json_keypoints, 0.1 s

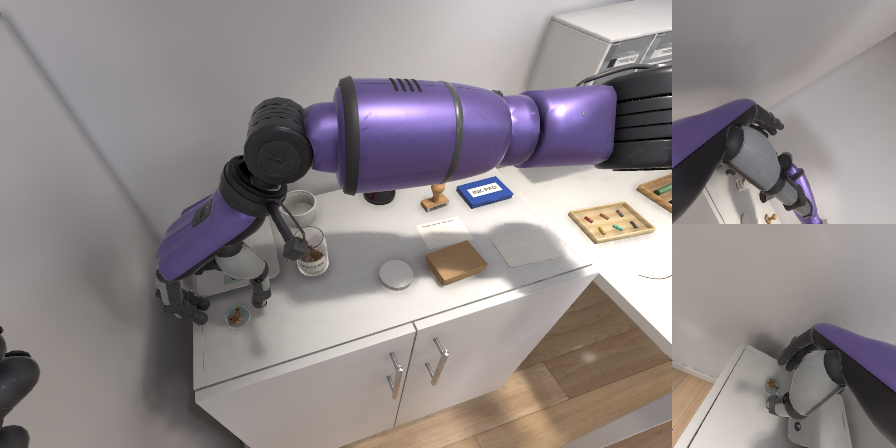R 816 -300 59, -1 0 -100, 80 61 -1, 78, tips 26 31 218, 41 135 220, 11 134 219, -17 70 115, -37 68 104. L 561 -83 460, -3 -99 14, -100 3 0, 168, tips 26 18 216, 37 -182 218, 7 -183 219, -22 -184 213, -49 -181 180. Camera 463 -130 595, 37 -58 -73, -88 -48 -6
{"right": {"points": [817.0, -300.7, 179.2, 777.1, -329.8, 59.5, 854.7, -270.8, 59.0], "thumb": [26.4, 30.6, 218.0], "index": [41.0, 134.7, 219.6], "middle": [11.4, 134.0, 219.4], "ring": [-17.0, 70.4, 114.8], "little": [-37.4, 68.4, 103.9]}, "left": {"points": [564.4, 35.9, 442.6, 466.7, -79.9, 459.7, 654.6, -85.9, 459.7], "thumb": [26.3, 18.5, 216.2], "index": [36.9, -182.4, 218.3], "middle": [7.0, -183.0, 219.2], "ring": [-21.9, -184.0, 212.8], "little": [-49.1, -180.8, 180.0]}}

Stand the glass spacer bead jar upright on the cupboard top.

{"right": {"points": [817.7, -300.7, 161.1, 782.1, -326.9, 41.1, 852.6, -273.6, 41.1], "thumb": [26.3, 34.0, 218.1], "index": [41.0, 129.7, 219.7], "middle": [11.4, 129.0, 219.4], "ring": [-17.0, 70.4, 115.8], "little": [-36.3, 68.1, 104.5]}, "left": {"points": [564.6, 35.8, 442.8, 466.8, -79.8, 459.8, 654.7, -85.9, 460.0], "index": [36.9, -182.3, 218.3], "middle": [7.0, -182.9, 219.3], "little": [-49.1, -180.7, 180.0]}}
